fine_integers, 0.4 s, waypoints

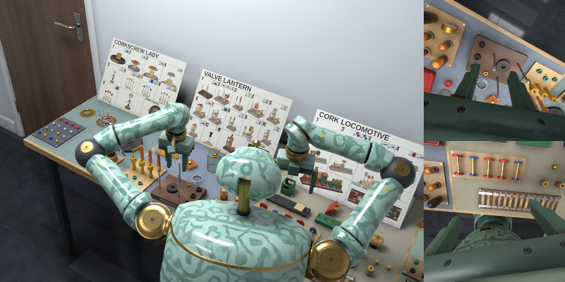R 397 -105 245, 0 0 -100, 0 -100 0, 110. L 448 290 190, -1 0 -100, 8 100 0, 46. Base. Camera -797 -149 1299, 77 20 -60, 26 -96 2
39743,-10455,24507,31410,2,-15,11000,44765,28995,19042,-1328,-31337,-24,4609,0,0,0

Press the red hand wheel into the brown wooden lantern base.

39811,-10449,24457,31416,3,-18,11000,55363,18973,11483,-7398,-30514,-85,4609,-2,1,1
